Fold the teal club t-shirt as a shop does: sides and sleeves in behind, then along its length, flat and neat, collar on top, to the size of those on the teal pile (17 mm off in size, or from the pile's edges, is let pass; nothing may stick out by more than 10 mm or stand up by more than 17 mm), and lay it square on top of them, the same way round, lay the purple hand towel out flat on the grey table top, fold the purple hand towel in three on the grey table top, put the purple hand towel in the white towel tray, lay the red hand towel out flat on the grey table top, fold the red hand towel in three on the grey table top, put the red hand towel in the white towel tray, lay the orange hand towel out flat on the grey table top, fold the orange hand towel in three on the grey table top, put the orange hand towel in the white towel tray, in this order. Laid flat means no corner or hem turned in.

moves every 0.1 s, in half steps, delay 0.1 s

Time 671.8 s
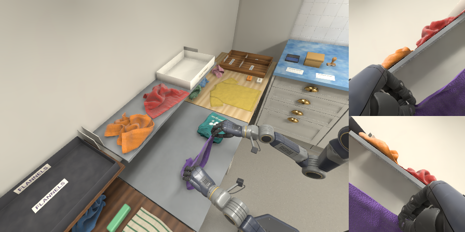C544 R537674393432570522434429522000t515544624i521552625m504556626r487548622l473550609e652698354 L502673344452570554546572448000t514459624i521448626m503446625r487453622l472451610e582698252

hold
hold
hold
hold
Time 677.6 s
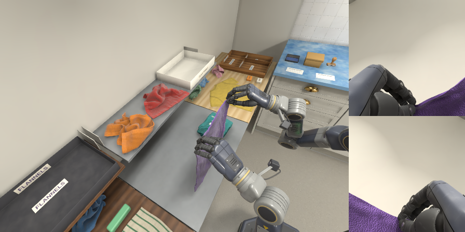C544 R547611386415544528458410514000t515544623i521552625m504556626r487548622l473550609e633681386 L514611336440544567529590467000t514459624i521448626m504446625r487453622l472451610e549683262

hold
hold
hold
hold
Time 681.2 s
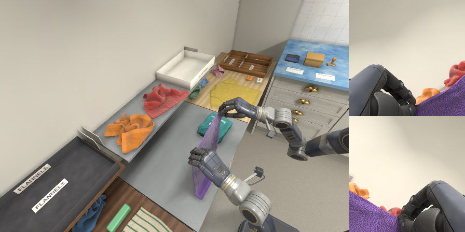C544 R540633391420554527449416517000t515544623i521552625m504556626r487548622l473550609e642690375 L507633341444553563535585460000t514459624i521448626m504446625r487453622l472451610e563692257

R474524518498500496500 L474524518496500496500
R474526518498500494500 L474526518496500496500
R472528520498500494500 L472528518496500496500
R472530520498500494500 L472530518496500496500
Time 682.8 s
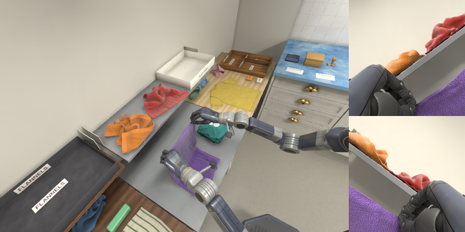C544 R510667411431568523435427521000t515544623i521552625m504556626r487548622l473550609e633684382 L477667361452568555545573449000t515458624i521450625m504446626r487453622l472451610e553686261

R478526514 L480526514i500502499
L496506502i500503499m500503499
Li499502499
Lt500495498
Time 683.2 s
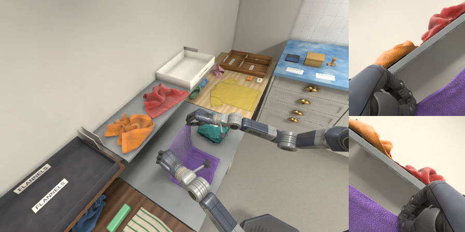C544 R507670413431569523434428521000t515544624i521552625m504555626r487548622l473550609e631683383 L474671363452569554546572448000t515458624i521449625m504446626r487453622l472451610e551685262

hold
hold
L500500500
L500500500
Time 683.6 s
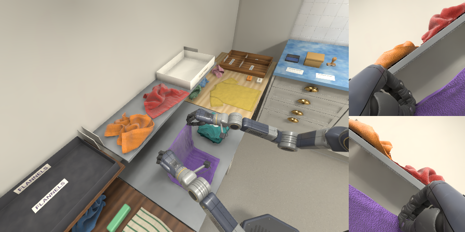C544 R507671413431569523434428522000t515544623i521552625m504555626r487548622l473550609e631683383 L474671363452569554546572448000t515458624i521449625m504446626r487453622l472451610e551685262

hold
hold
hold
R502500498
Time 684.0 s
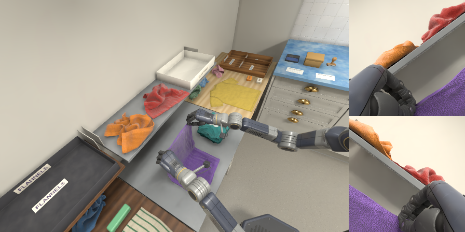C544 R507670413431569523434428521000t515544623i521552625m504555626r487548622l473550609e631683383 L474671363452569554546572448000t515458624i521449625m504446626r487453622l472451610e551685262

hold
hold
R504498498
R506498496 L504498496 B501500500
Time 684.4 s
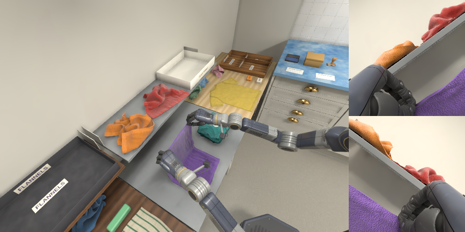C544 R507671413431569523434428521000t515544623i521552625m504556626r487548622l473550609e631683383 L474671363452569554546572448000t515458624i521449625m504446626r487453622l472451610e551685262

R506498494e502496504 L506498494 B503500500
R506498494 L508498494 B504500500
R508498494 L508500494 B505499500
R512500492 L510500490 B506499500
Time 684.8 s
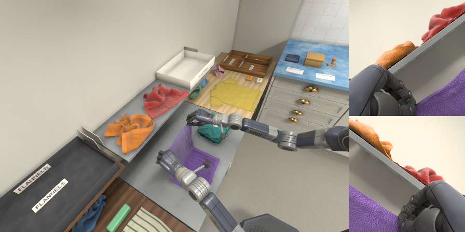C544 R507671413431569523434428521000t515544623i521552625m504555626r487548622l473550609e631683384 L474671363452569554546572448000t515458624i521449625m504446626r487453622l472451610e551686262

R514498490 L514498488 B507500500
R516498488 L516498488 B508500500
R516498488 L516498486 B509499500
R516500486 L516498486 B510499500
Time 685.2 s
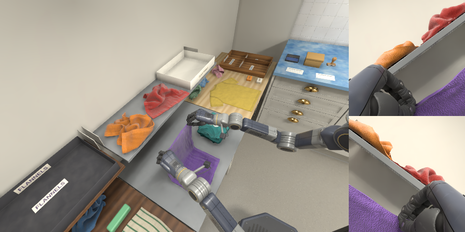C544 R507670413431569523434428521000t515544623i521552625m504556626r487548622l473550609e631685384 L474671362452569554546572449000t515458624i521449625m504446626r487453622l472451610e551687263

R518500486 L520498488 B511500500
R520498484 L520500486 B512500500
R522498482 L520500482 B513499500
R522498482 L522498480 B514499500
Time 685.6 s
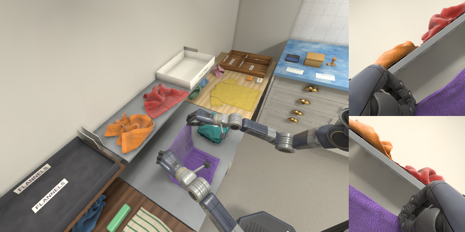C544 R507670412431569523434428521000t515544623i521552625m504555626r487548622l473550609e629688384 L474671362452569554546572449000t515458624i521449625m504446626r487453622l472451610e550690264

R524500484 L524498482 B514499500
R524500482 L524500482 B514499500
R526498480 L526500480 B515499500
R528498480 L528498480 B516499500
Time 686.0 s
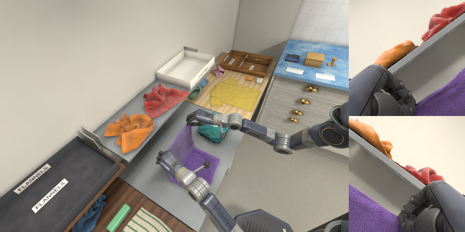C544 R507671413431569523434428521000t515544623i521552625m504556626r487548622l473550609e628691384 L474671362452569554546572449000t515458624i521449625m504446626r487453622l472451610e550692266

R526498480 L526498480 B516499499
R526500480 L526498480 B516499499
R528498478 L528498478 B516499500
R528498478 L528500478 B517499500
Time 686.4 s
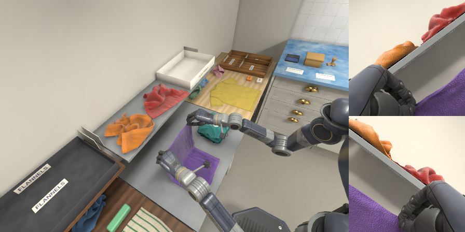C544 R507670413431569523434428521000t515544623i521552625m504556626r487548622l473550609e626693382 L474671363452569554546572448000t515458624i521449625m504446626r487453622l472451610e551695268

R528498478 L528500478 B517499500
R526500478 L526498478 B517499500
R526500480 L526498478 B516499500
R528498480 L528498478 B516499500
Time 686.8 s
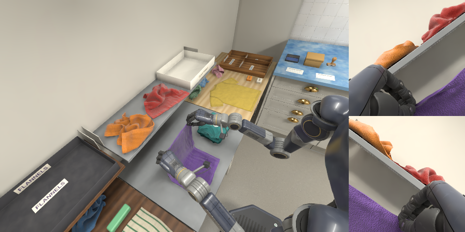C544 R507671413431569523434428522000t515544623i521552625m504556626r487548622l473550609e624696381 L474671363452569554546572448000t515458624i521449625m504446626r487453622l472451610e552697271

R528498478 L528498480 B516499500
R528498478 L528500480 B517499500
R526500480 L526500480 B516499500
R524500482 L524500480 B515499500
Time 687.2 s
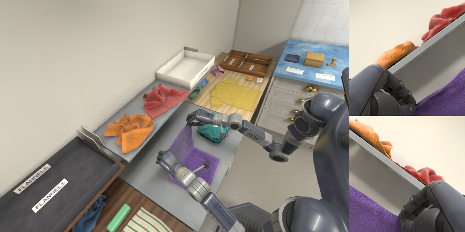C544 R507670413431569523434428522000t515544623i521552625m504555626r487548622l473550609e621697377 L474671363452569554546572449000t515458624i521449625m504446626r487453622l472451610e554698274

R524500482 L524498482 B514499500
R526498480 L526498482 B514499500
R524498482 L524498482 B514499500
R520498484 L520500482 B513499500
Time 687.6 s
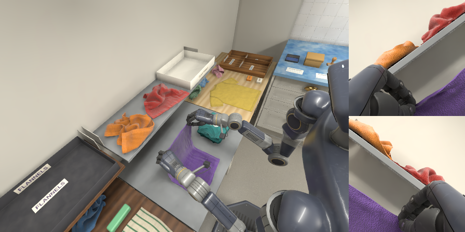C544 R507670413431569523434428522000t515544623i521552625m504555626r487548622l473550609e619698373 L474671363452569554546572449000t515458624i521449625m504446626r487453622l472451610e556698278

R518500486 L518500484 B512499500
R520500486 L518500486 B511500500
R520498486 L518498486 B510500500
R516498488 L516498486 B509499500
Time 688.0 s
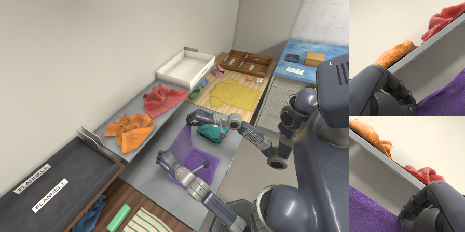C544 R507670413431569523434428521000t515544623i521552625m504555626r487548622l473550609e616698368 L473671363452569554546572448000t515458624i521449625m504446626r487453622l472451610e559698281

R514498488 L514498488 B508499500
R514500492 L514500492 B508500500
R512500492 L512498492 B507500499
R510500492 L508498492 B505500500
